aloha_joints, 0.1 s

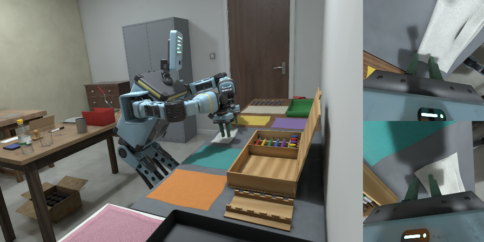R joints 128 27 -90 98 -94 89 -5, 551 -95 45, 13 0 -99, -96 23 -12, 26. L joints 139 29 -105 102 -87 78 -3, 540 111 44, 14 1 -99, -96 -25 -14, 26. Torso joints 276. Base. Camera 965 -1391 495, -46 85 -25, 89 45 -9
[2.432, 0.500, -1.833, 1.784, -1.523, 1.354, -0.055, 0.24, 2.231, 0.466, -1.574, 1.704, -1.648, 1.546, -0.096, 0.24, 0.276, 0.000, 0.000, 0.000]

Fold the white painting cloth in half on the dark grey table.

[2.403, 0.464, -1.813, 1.643, -1.421, 1.406, -0.175, 0.24, 2.218, 0.424, -1.560, 1.554, -1.567, 1.583, -0.205, 0.24, 0.276, 0.000, 0.000, 0.000]
